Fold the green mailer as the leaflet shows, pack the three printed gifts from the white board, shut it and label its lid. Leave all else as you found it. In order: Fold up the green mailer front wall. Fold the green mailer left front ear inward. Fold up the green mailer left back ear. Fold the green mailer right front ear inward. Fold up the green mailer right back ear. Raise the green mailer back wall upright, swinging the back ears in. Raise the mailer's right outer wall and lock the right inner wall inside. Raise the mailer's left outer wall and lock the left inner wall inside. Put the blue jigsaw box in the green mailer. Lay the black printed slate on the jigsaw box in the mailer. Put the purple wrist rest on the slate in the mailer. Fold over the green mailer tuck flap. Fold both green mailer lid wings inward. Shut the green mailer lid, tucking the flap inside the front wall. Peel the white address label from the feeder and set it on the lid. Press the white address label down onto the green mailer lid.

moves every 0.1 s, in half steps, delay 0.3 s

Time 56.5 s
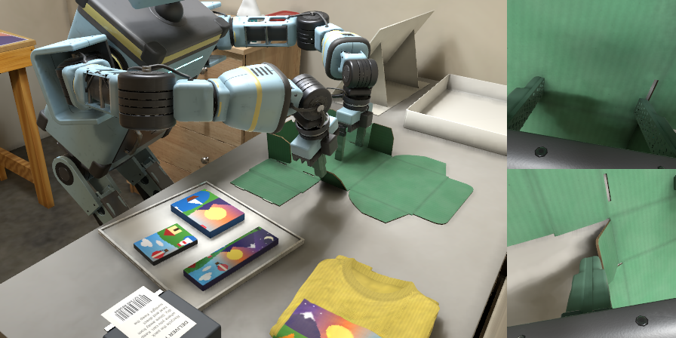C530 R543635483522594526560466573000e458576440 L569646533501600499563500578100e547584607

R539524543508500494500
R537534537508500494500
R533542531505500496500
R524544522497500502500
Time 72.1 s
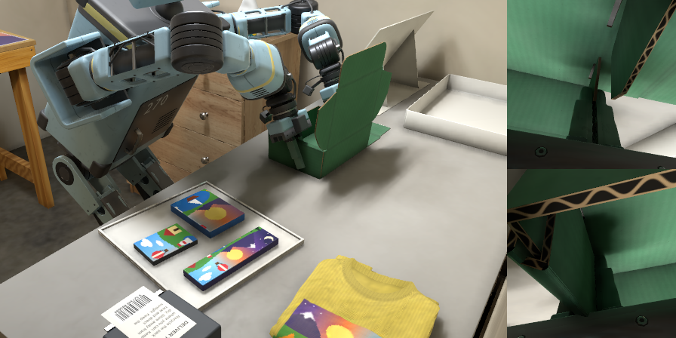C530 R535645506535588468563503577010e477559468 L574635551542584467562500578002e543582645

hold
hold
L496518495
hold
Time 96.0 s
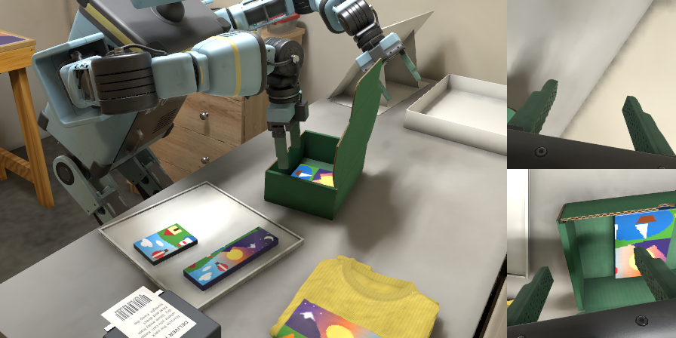C530 R521622474514599496530499595090e447567435 L597600531556568453571431486072e542562631

R415498436498462501500e398520476
R417500435498456501500
R417500435498452501500
R415502436498450501500
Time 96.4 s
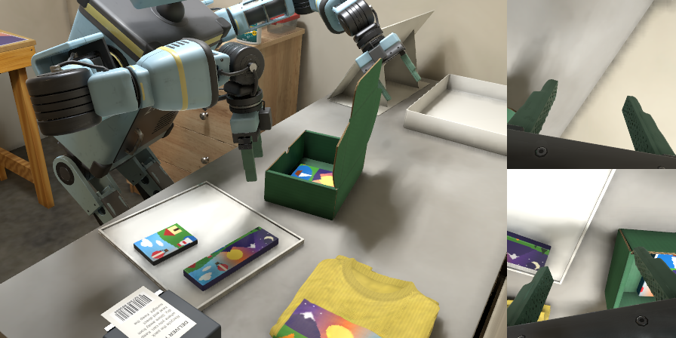C530 R502621459514599499509500600090e425573425 L597600531556568453571431486072e542563631

R416502433498446501500
R417506435498444501500
R418512436498446501500
R431532447498454501500
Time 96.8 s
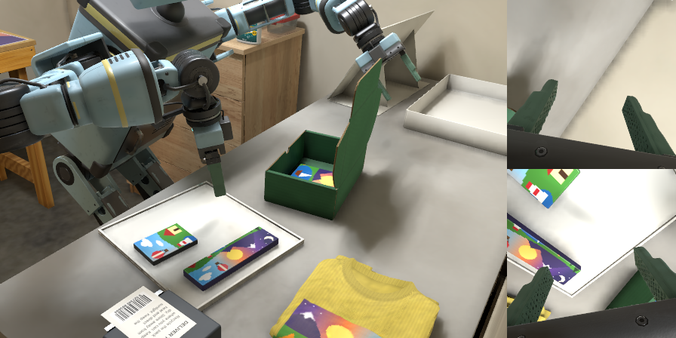C530 R483621445514599504473500596090e402580423 L597600531556568453571431486072e542563631

R446548458498466501500
R471536477498480501500
hold
R501500502498500501500
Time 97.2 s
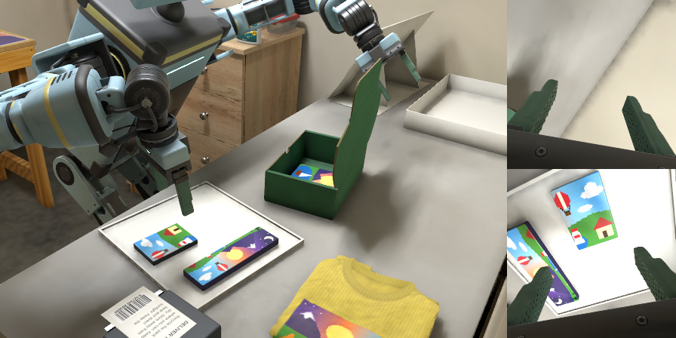C530 R466624432512599509438500579090e384587425 L597600531556568453571431486072e542563631

hold
R502500499
R502504499
R501522502
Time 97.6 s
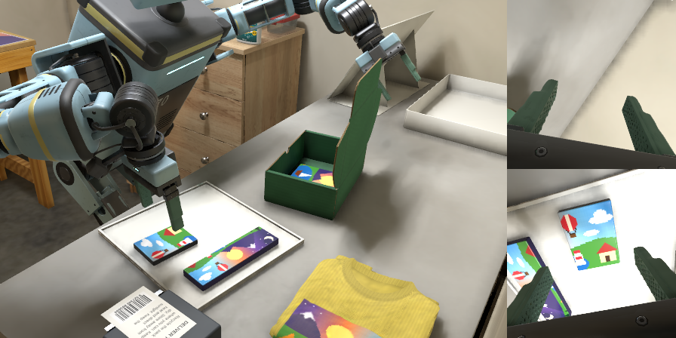C530 R462629429510599510432500573090e380589427 L597600531556568453571431486072e542563631

R501542504
R500552503
R500554503
R501554502
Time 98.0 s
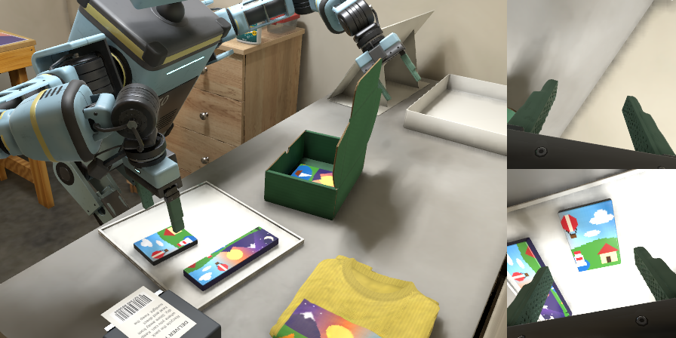C530 R462631429510599509432500573090e380589427 L597600531556568453571431486072e542563631

R500550500
R500530500
hold
hold
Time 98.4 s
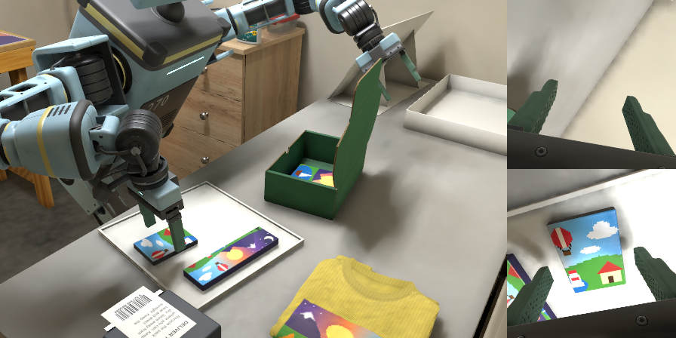C530 R462643430510599510432500573090e379591427 L597600531556568453571431486072e542563631

R502500499500500500497
hold
R500500500500500500497
hold
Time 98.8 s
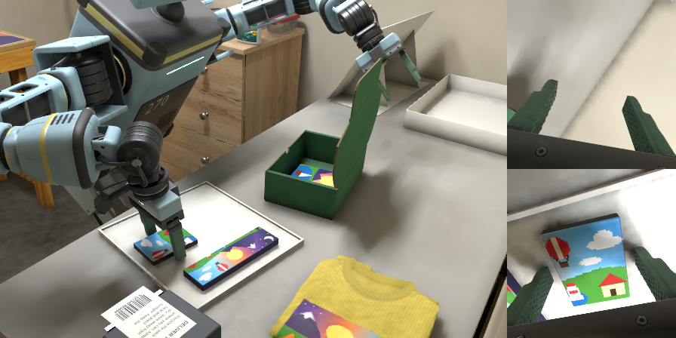C530 R462646430510599510432500573090e379591427 L597600531556568453571431486072e542563631

R500500500500500500497
hold
R500500500500500500497
hold
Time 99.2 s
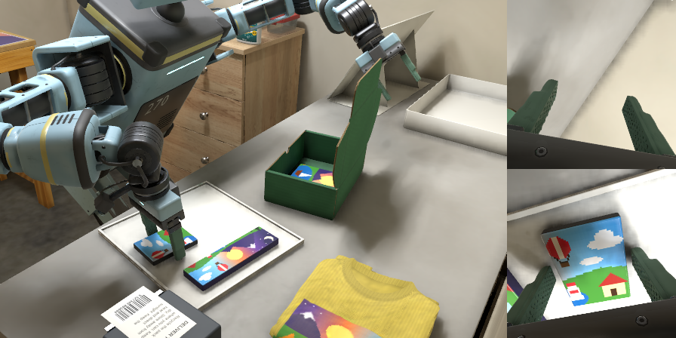C530 R462646430510599510432500573084e379591427 L597600531556568453571431486072e542563631

R500500500500500500497
hold
R500500500500500500497
hold
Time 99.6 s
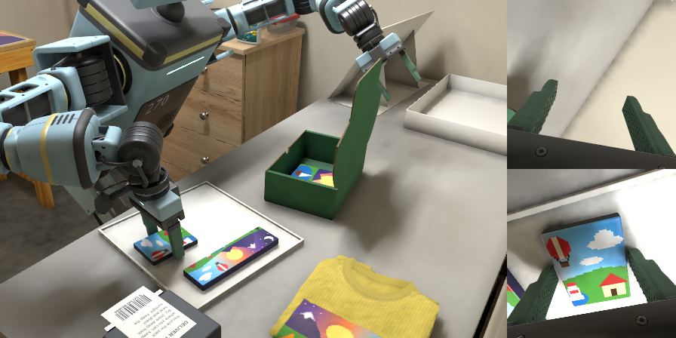C530 R462646430510599510432500573078e379591427 L597600531556568453571431486072e542563631

R500500500500500500497
hold
R500500500500500500497
hold
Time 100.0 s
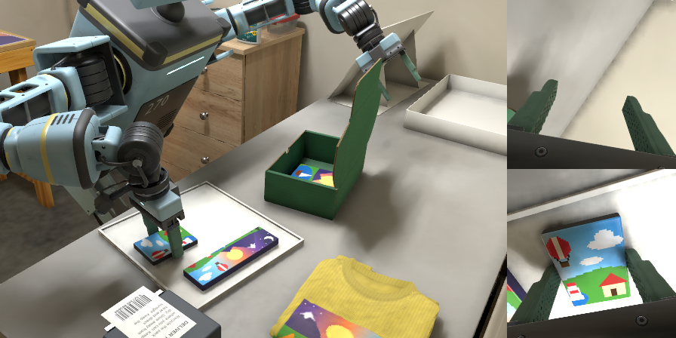C530 R462647430510599510432500573072e379591427 L597600531556568453571431486072e542563631

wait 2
R500486500
R500468500
R501434502
R508408507
R532414526500492500500
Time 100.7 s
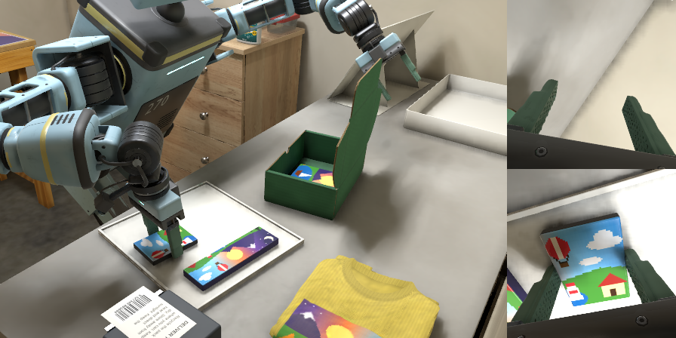C530 R462646430510599510432500573070e379591427 L597600531556568453571431486072e542563631

R558434544500484500500e566464481 Le500500500
R576460556500482500500e581460482
R583476563500480500500e589462486
R584488567500478500500e597462493
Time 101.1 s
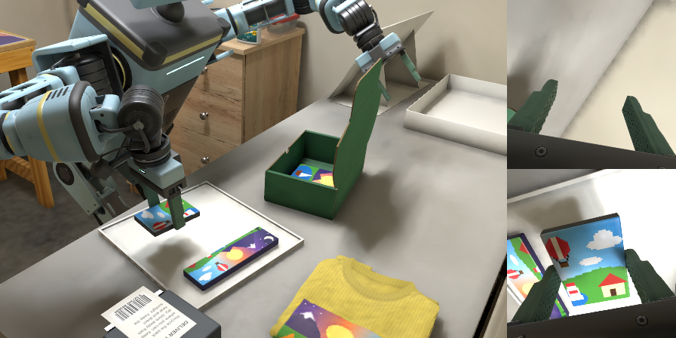C530 R465629432510599510430500572070e384589426 L597600531556568453571431486072e542563631

R586490566500480500500
R586490566502482499500
R584492567502482499500
R584494567500484500500
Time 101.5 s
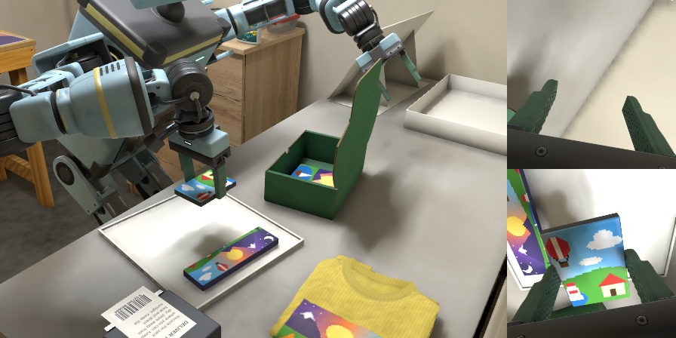C530 R483623445508599511420500560070e404580423 L597600531556568453571431486072e542563631

R585496569500488500500e596478526
R584498570500492497500e594482533
R581500569500494497500e594486540
R581504569500496500500e590490545
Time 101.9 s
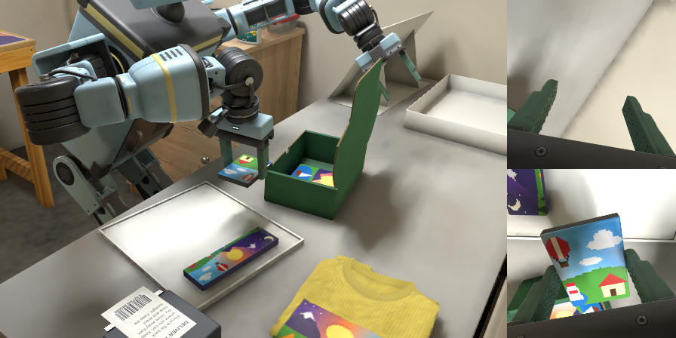C530 R502621460506599512413499549070e427575425 L597600531556568453571431486072e542563631

R581504569e587494550
R582504571502500499500e584494557
R578504569502500499500
R562504554
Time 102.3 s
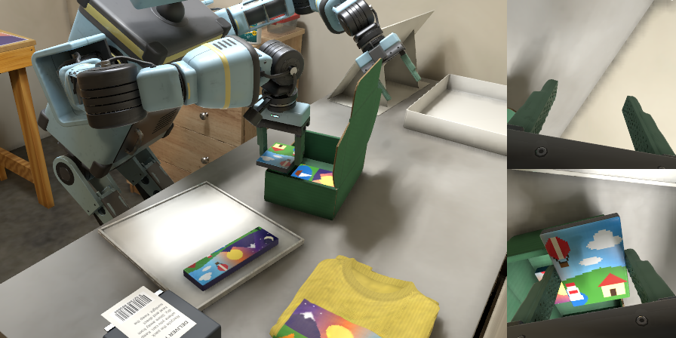C530 R520622475506599512410500544070e448571434 L597600531556568453571431486072e542563631

R541504535
R519502516
R505500504
hold
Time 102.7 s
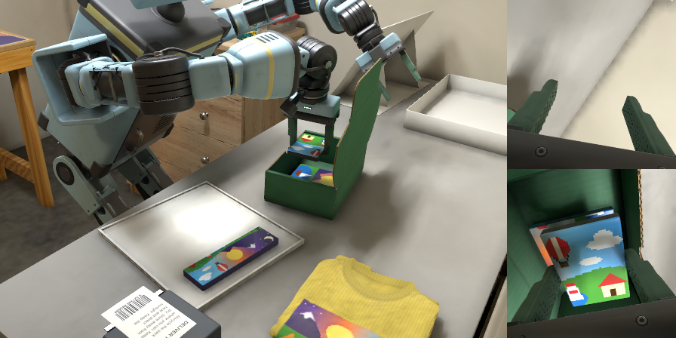C530 R535623489505599513410499544070e465571447 L597600531556568453571431486072e542563631

hold
R500532500
R500564500e502528493
R500576500e504530495
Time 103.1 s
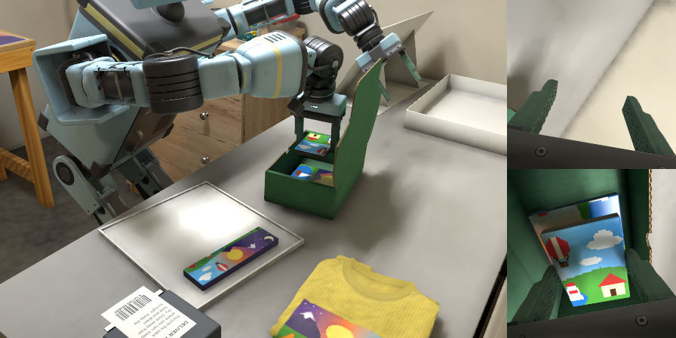C530 R539624492506599513410500544070e467572449 L597600531556568453571431486072e542563631

R500570500e504532495
R500552500e502526496
R499532498500500500511e502514499
R499514498
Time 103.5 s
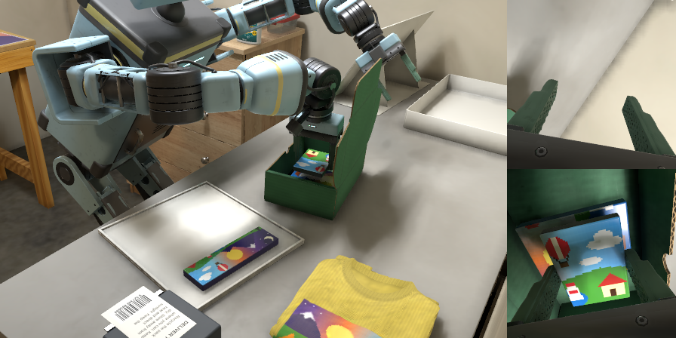C530 R539635492506599513410500544070e468576448 L597600531556568453571432486072e542563631

R500504500
hold
hold
hold
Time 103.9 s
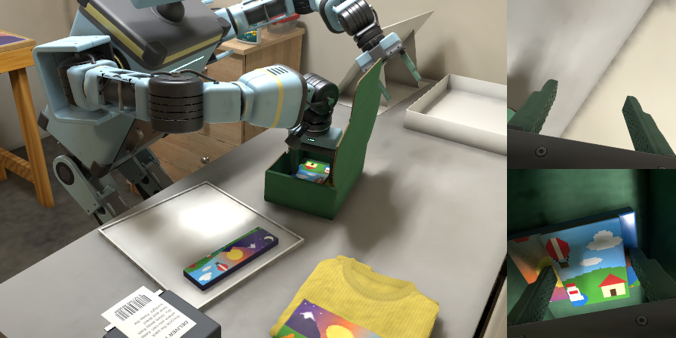C530 R539643492506599512410500544081e468580448 L597600531556568453571431486072e542562631

R500464500
R500426500
R500410500
R494420495500500500485e488460501
R475448463500502500500e470470480
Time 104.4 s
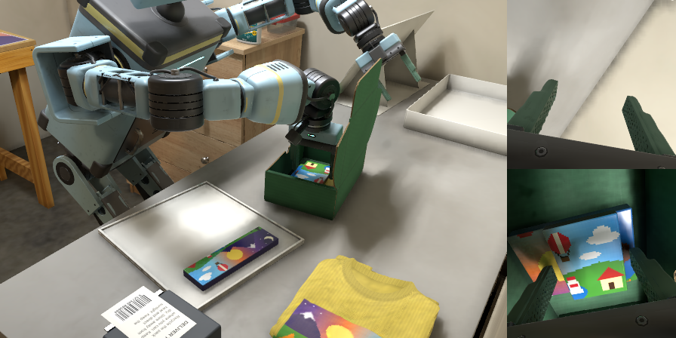C530 R539638492506599513410500544081e468579448 L597600531556568453571432486072e542563631

R455476432500504500500e443486453
R442490418500504500500
R442492418500504500500
R443494420500506500500
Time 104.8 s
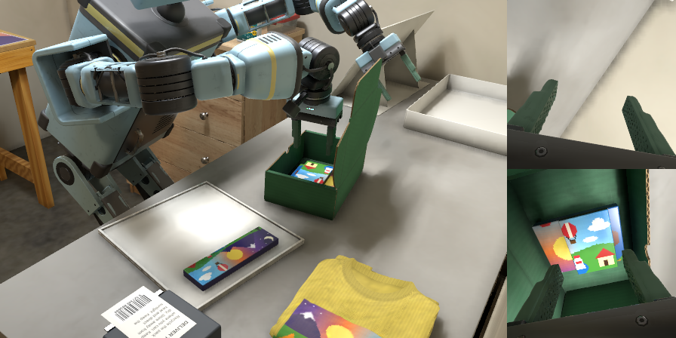C530 R536623487506599512411500545066e465571446 L597600532556568453571432486072e542563631

R445494419500506500500e426506457
R445496416498508501500e429502465
R445496416500510503500e430504469
R447498415500512500500e433510473
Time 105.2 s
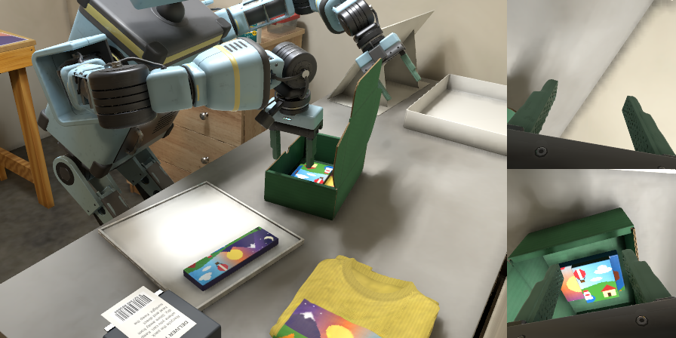C530 R523622468507599512413500549066e449572434 L597600531556568453571431486072e542563631

R449500414500512500500e433510477
R450502412498514501500
R451502414498518501500
R451504414500518500500
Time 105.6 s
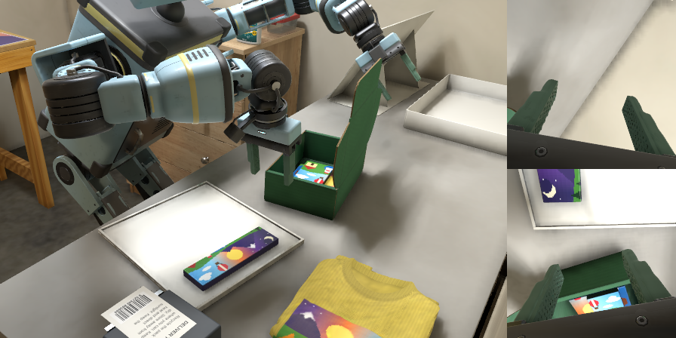C530 R511621450508599512417500555066e433574427 L597600531556568453571431486072e542563631

R454510414500518500500
R461532427500516500500
R471548447500512500500e469514495
R486536471e486506498
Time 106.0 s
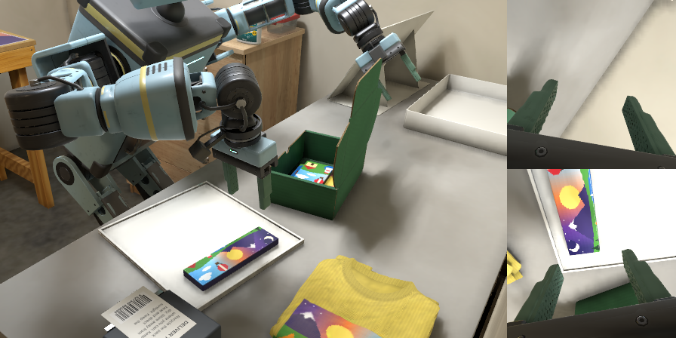C530 R500622430509599511424500565066e420577424 L597600531556568453571431486072e542563631

hold
R500500500
hold
hold
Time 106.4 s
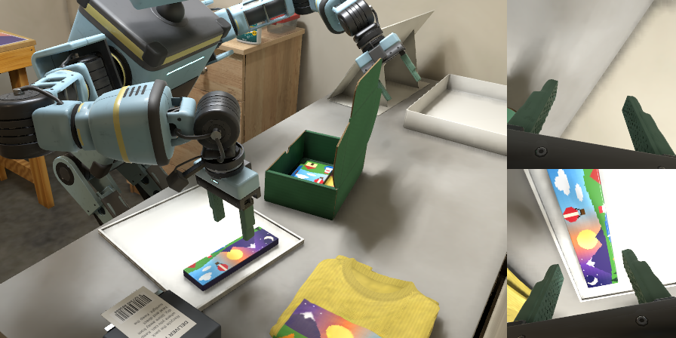C530 R495629421510599510429500571066e412580422 L597600531556568453571431486072e542563631

hold
R499542498
R498582497
R498586497
R499564498
